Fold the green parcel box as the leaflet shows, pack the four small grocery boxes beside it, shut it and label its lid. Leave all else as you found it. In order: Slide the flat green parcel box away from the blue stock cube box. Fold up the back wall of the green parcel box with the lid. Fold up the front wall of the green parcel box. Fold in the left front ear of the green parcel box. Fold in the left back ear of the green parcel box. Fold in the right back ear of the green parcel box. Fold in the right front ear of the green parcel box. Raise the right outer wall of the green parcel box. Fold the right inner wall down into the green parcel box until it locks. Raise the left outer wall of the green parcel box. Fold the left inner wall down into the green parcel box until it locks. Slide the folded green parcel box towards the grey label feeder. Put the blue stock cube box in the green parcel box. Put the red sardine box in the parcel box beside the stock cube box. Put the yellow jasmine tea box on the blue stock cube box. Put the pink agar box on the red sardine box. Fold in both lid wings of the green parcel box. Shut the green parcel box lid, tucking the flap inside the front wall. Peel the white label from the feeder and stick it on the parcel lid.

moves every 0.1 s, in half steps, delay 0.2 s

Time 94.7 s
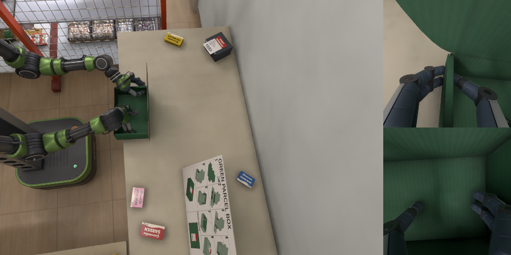C572 R452819363527596500509497400089t500447646i512555646m488551646e358777318 L465812406576565502506496400004t500510642i512489645m488489644e335781418

hold
hold
L500516497500500497500
L500524497501500492500
L497530497501500489500
L497534497501500489500t500487494m500515493
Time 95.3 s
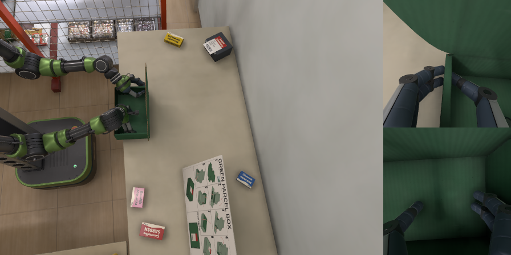C572 R452819363527596500509497400089t500447646i512555646m488551646e358777318 L465813406576564505506500400003t500510642i512489645m488489644e335781417

L499534499t500488495i500511496m500511496
L499534499t500492497i500507497m500508498
L499540499498502504500t500497499i500503499m500503499
L500550497500502506500t500501500i500499500m500500499
L500556497500500506500t500502500i500499500m500499500
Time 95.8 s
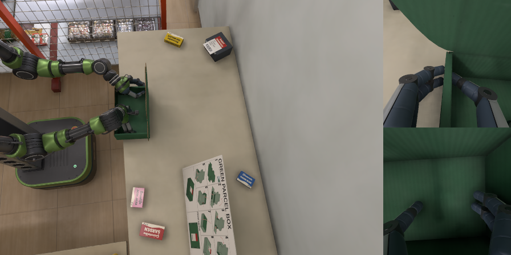C572 R452819363527596500509497400090t500446646i512555646m488552646e358777318 L465814406581558506507500400004t500510642i512489645m488489644e333781417

L500560497500500503500t500500499i500501500m500501500
L501558499t500501500i500500499m500500499
Lt500507501i500493500m500494500
Lt500512503i500489501m500490501
Lt500511503m500491502
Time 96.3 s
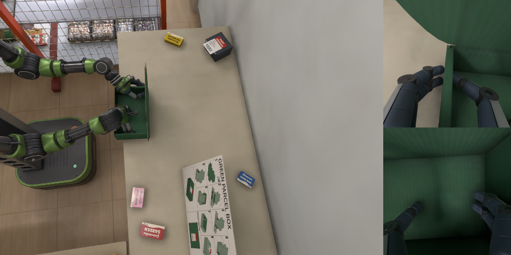C572 R451819363528596500509497400092t500445646i512555646m488553646e358777318 L464816406574567506508500400008t500512642i512487645m488487645e336780417

Li500495501
L504546496t500503501i500497501m500497501
L504528496497500487500
L504508496496500490500t500501500
L507502496t500501500
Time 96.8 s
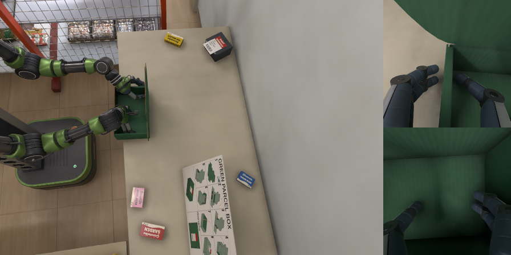C572 R451819363528596500509497400092t500445646i512555646m488553646e358777318 L464817406574567506507502400030t500524645i512477646m488477646e337780417

Lm500499500
L506504498499502487500
L501506499
hold
hold
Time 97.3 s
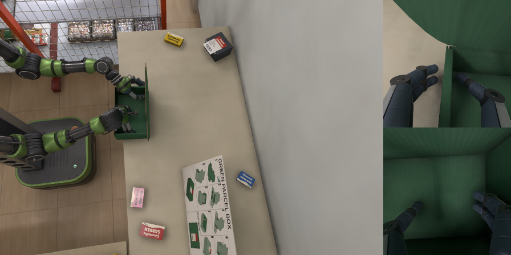C572 R451819363527596500509497400092t500446646i512555646m488554646e358777318 L465816406575566505507500400032t500525645i512476647m488476646e336781417

R497478500499500499500t500504500i500495500m500496501 L501496501500500497500t500497500i500503500m500503500
R496440498500502497500t500513500i500487500m500489501 L501486504500500500500t500494499i500505499m500504499
R490404495503502492500t500523499i500481500m500483500 L501484504t500498500i500502500m500503500
R484390488504502486500t500522497i500482499m500484499 Lt500493498i500506499m500506499
R476390482504502483500t500495500i500503500m500501500 Lt500501501i500500501m500500501
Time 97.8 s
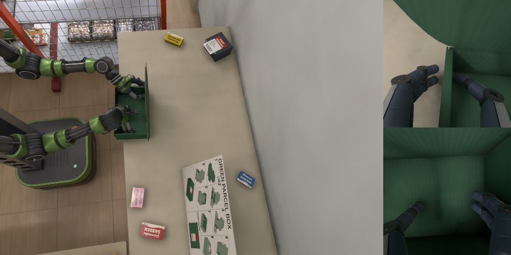C572 R451816363527596500509497400083t500450646i512550647m488550647e357777318 L465815406575566505506500400028t500523645i512478646m488478646e336781418

R477396480505504482500m500507500 Lt500502501
R485428486 L497500500i500498500
Lm500499500
Ri500501500
R500498500 Lt500495500i500504500m500505500
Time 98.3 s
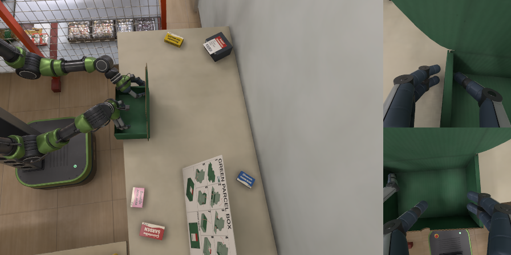C572 R448794360537593502507500400073t500455646i512545647m488545647e354779317 L465814406575566505506500400025t500522646i512479647m488479647e336781418

hold
Lt500494500i500504500m500505500
Lt500495500i500505500m500506500
Lt500495500i500505500m500505500
Lt500495500i500505500m500506500
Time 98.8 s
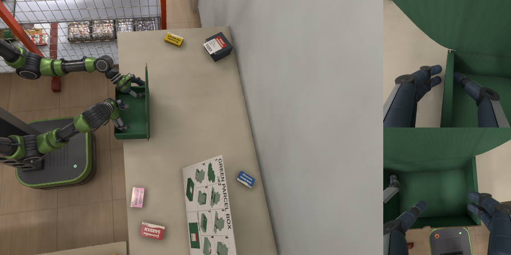C572 R448793360537593502506500400075t500453646i512546647m488546646e354779317 L465814406575566505506500400017t500517646i512483646m488483647e335781418

Lt500494500i500505500m500506500
Lt500499500i500505500m500501500
Lt500498499i500501500m500503499
Lt500489495i500507497m500510496
Lt500479489i500514493m500516492
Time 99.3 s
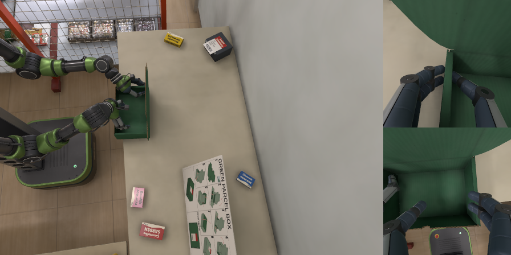C572 R448793360537593502506500400075t500453646i512546647m488546646e354778317 L465814406575566505506500400007t500512646i512488647m488488648e335781418

Lt500475486i500518491m500521490
Lm500520490
hold
hold
hold
hold
L497496500
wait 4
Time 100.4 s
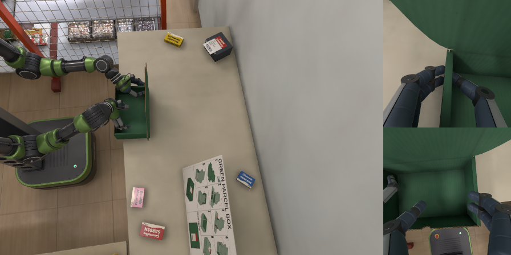C572 R448793360537593502506500400075t500453646i512546647m488546646e354779317 L465814406575566505506500400003t500510645i512490646m488490647e335781418

B504501500
B512503500
B522506500
B531508500
L504502502 B539510500
B546511500
B551512500
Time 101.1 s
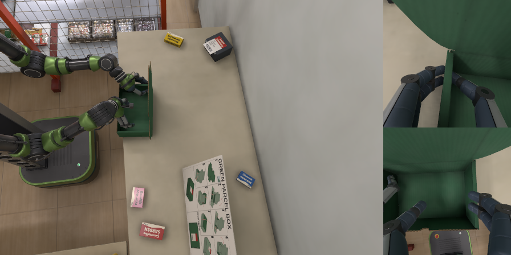C572 R455793363538593502506500400075t500453646i512546647m488546646e362778320 L472813409575566505506500400003t500510645i512490646m488490647e343781421

B555513500
B558514500
B559515500
B559515500
B557515500
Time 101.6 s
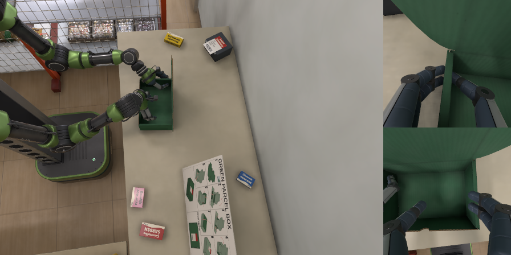C572 R481793372537593502506500400075t500453646i512546647m488546646e388778330 L498814419575566505506500400003t500510645i512490646m488490647e369781430

B555514500
B550512500
B544510499
B536509499
B529507500
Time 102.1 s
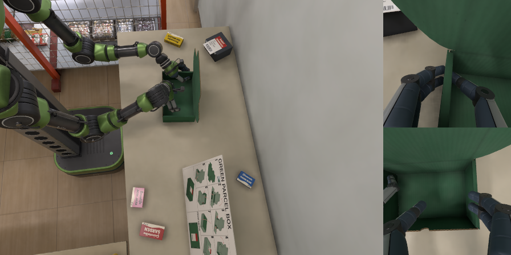C572 R510793384537593502506500400075t500453646i512546647m488546646e415779340 L526814430575566505506500400003t500510645i512490646m488490647e397781441

B520505500
B511503500
hold
hold
hold
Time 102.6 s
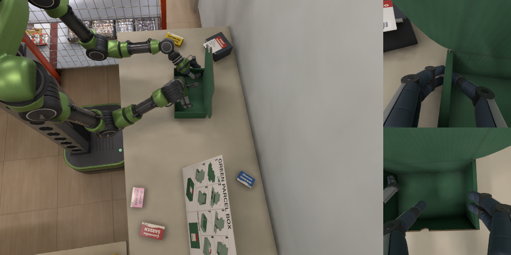C572 R523793388537593502506500400075t500453646i512546647m488546646e428779345 L540814435575566505506500400003t500510645i512490646m488490647e409781446

hold
hold
hold
Lt500478488i500518491m500521490
hold
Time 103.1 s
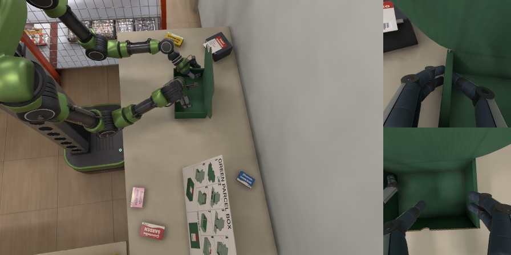C572 R522793388537593502506500400075t500453646i512546647m488546646e428778345 L539814435575566505506500400003t500510645i512490646m488490647e410781446

hold
hold
hold
Lt500483492i500514494m500516493
Lt500494498i500505498m500506498
Lt500501500i500499500m500499500
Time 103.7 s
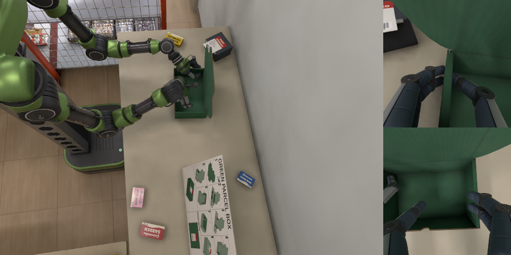C572 R523793388537593502506500400075t500453646i512546647m488546646e428779345 L539814435575566505506500400003t500510645i512490646m488490647e410781446

Lt500502500i500498500m500498500
Lt500503500i500497500m500497500
Lt500503500i500496500m500496500
Lt500512500i500488500m500488500
Li500490500
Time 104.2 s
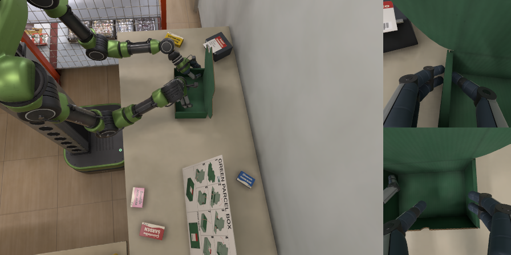C572 R523793388537593502506500400075t500453646i512546647m488546646e429779345 L539814435575566505506500400010t500514645i512487646m488487647e410781446

Li500492500
hold
R493496498t500503500i500497500m500497500 L497492500
R464480489500496497500t500507500i500495500m500495500 L489458499
R429466474499490493500t500503500i500497500m500497500 L479418500
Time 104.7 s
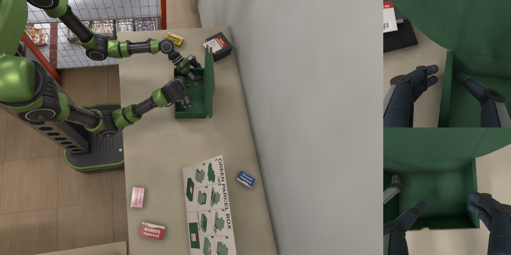C572 R523793388537593502506500400075t500453646i512546647m488546646e429779345 L539814435575566505506500400033t500525645i512476646m488475647e410781446

R405470450501478486500t500505500i500496500m500496500 L470388500
R399486429501468480500t500500499i500499500m500499500 L467378499t500503500i500497500m500497499
R402504416501462477500t500500499i500499500m500499500 L468378507
R406512412500462476500t500499500 L471378512497500500500t500504500i500496500m500497500
R406516412499460477500 L472382525t500504500i500496500m500496500
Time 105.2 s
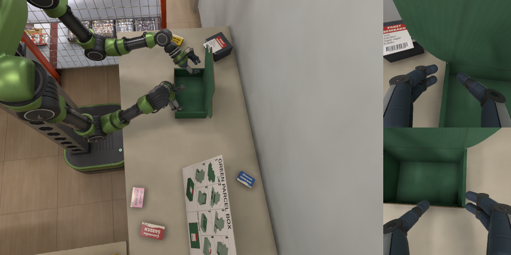C572 R507789380545589508519499402065t500459645i512541647m488541647e416782341 L535795435575566504506500400036t500527646i512474646m488474647e408781446

R411514418500462479500 L471382534494498500500t500504500i500496500m500496500
R437508444500474484500 L474384539t500505500i500495500m500495500
R466504471 L479382540496498498500
L493384541t500505500i500494500m500494500
L509384540i500496500m500496500
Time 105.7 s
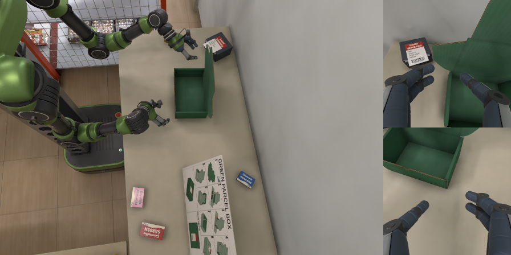C572 R490791364554581521543495410066t500458645i512541647m488541647e391784336 L529770441576565503507497400048t500533646i512468646m488468647e412780448

L520384538t500506500i500494500m500494500
L526382536501500501500t500504500i500496500m500496500
L531382526504502502500t500505500i500495500m500495500
L536382516t500503500i500497500m500497500
L539382505506502500500
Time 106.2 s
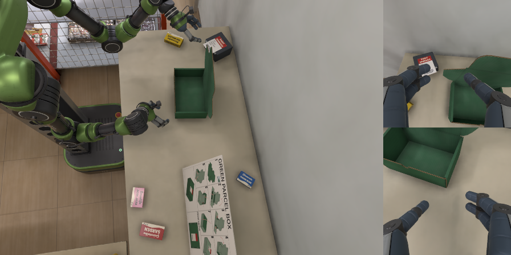C572 R490791363554581521543494410066t500458645i512541647m488541647e390783336 L532745449575566503507496400061t500540646i512461646m488462647e428773453

L538388498
L527420495504500499500
L513458497
hold
hold
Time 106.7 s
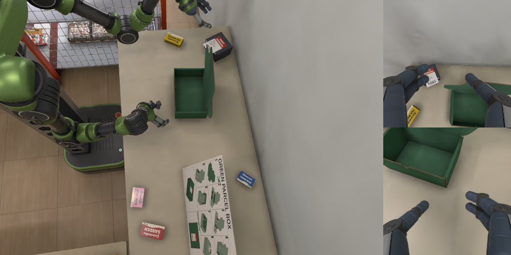C572 R490792363554581521543494410066t500458645i512541647m488541647e390783336 L540724450575566504506500400065t500542646i512459646m488459647e448759457

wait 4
L497500500
hold
hold
B501499497
B505494489
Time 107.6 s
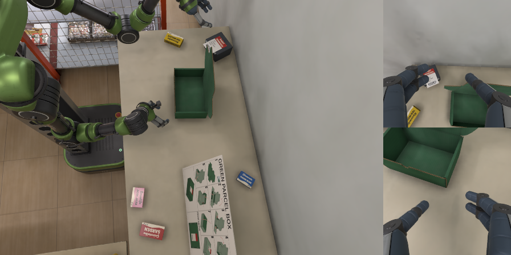C572 R490791363554581521543494410066t500458645i512541647m488541647e390783336 L540723450575566505506500400065t500542646i512459646m488459647e449758457

B510487476
B515480462
B519474450
B522469440
B525464432
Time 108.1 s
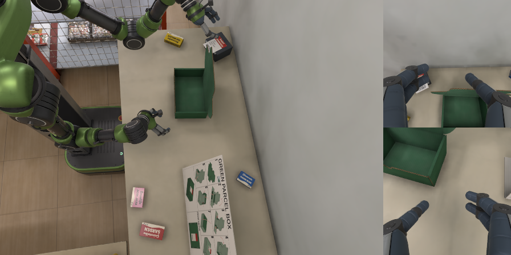C572 R493791349556581516536494407066t500458645i512541647m488541647e391784331 L549723432576565498498500400065t500542646i512459646m488459647e457758447

B527461426
B528458423
B528458421
B528458421
B527460424
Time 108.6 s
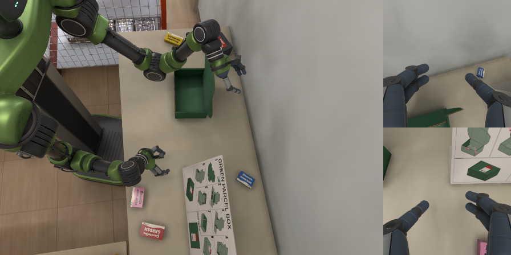C572 R494791300558581502511494401066t500458645i512541647m488541647e390783310 L569723366573566479473500404065t500542646i512459646m488459647e483758407

B526463430
B523468438
B520473447
B515478458
B511485471
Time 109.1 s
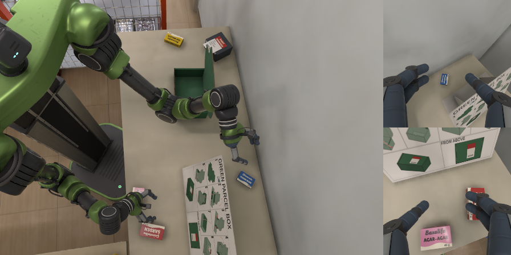C572 R482792254557581487486495401066t500458645i512541647m488541647e384783289 L571723297565566462449500414065t500542646i512459646m488459647e499758358

B506492484
hold
hold
hold
hold
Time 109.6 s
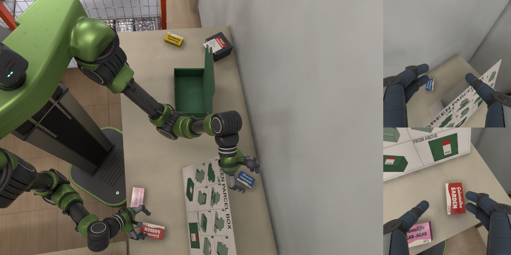C572 R476791241556581483478494402066t500458645i512541647m488541647e380783282 L569723278562566457443500418066t500542646i512459646m488459647e502758340

hold
hold
hold
hold
hold
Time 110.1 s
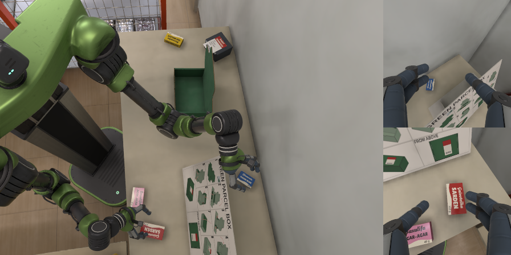C572 R476792241556581483478494403066t500458645i512541647m488541646e381783282 L569723279562566457443500418066t500542646i512459646m488459647e502758340

R484532488494502514500t500497500i500503500m500503500 L515538511504498507500t500503500i500497500m500497500
R470558476487506525500 L533578516509494513500t500504500i500496500m500496500
R470558476489506523500 L547612523512492519500t500506500i500494500m500494500
L549618526513494521500t500503500i500496500m500496500
L548618530514496522500t500505500i500494500m500494500
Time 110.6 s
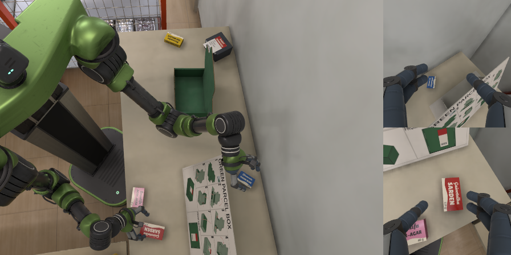C572 R473797239548585479478488403070t500456645i512543647m488543647e380783282 L572731280560570460445500417071t500545646i512457646m488457647e501759341

R496500501499500501500 L546616531517500522500i500496500m500496500
L545616532517502522500t500504500i500497500m500496500
L543618534518504524500i500498500m500498500
L539618532517502522500
L535620530516502521500
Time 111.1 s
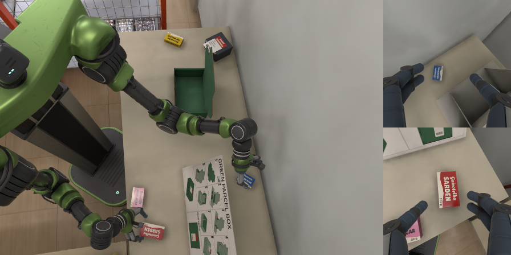C572 R472800238545586477477486404071t500455645i512544647m488544646e380783283 L583757287547583470446500416083t500551646i512451647m488450647e501761346

L524624527512500516500
L514626525509498513500
L503628521506496513500
L502622520504496510500
L499586514502498506500
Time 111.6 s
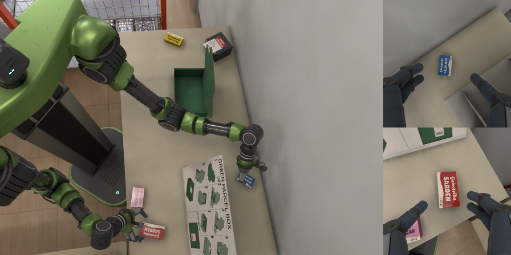C572 R472800238545586476477486404071t500455645i512544647m488544646e379783283 L589784293535591478445501416085t500552646i512450647m488450647e502761349

hold
L497510503
L497498500500500500500
hold
R501504499501500501500t500497500i500503500m500503500 L500502497t500497500i500503500m500503500
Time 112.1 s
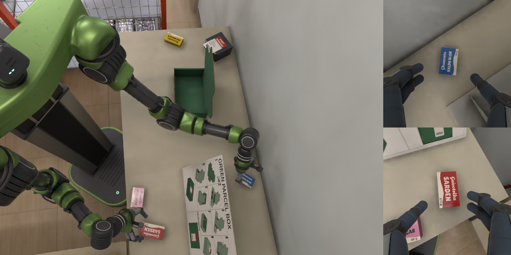C572 R472800238545586476477486404071t500455645i512544647m488544646e379783283 L589798295532593480446500416085t500552646i512450647m488450647e501763351

R519528488505500512500 L508534491500502500500
R537556475511502522500t500499500i500501500m500501500 L518566484i500503500
R544574471514502528500 L522584480500504500500i500501500
R541574474513502526500 L525582480t500495500i500504500m500504500
R531568481510500520500 L522570483i500505500m500505500
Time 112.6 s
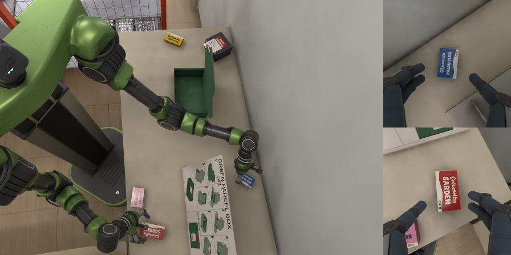C572 R475806236538590480478488403075t500453645i512546647m488546647e384784279 L591805293531593479445500416080t500549646i512452647m488452647e502761350

R522558486507500517500 L518560487t500499500i500501500m500501500
R512540492 L509538492t500496500i500504500m500503500
Lt500498500i500502500m500502500
Lt500497500i500503500m500503500
Rt500504500i500496500m500496500 Lt500497500i500503500m500503500
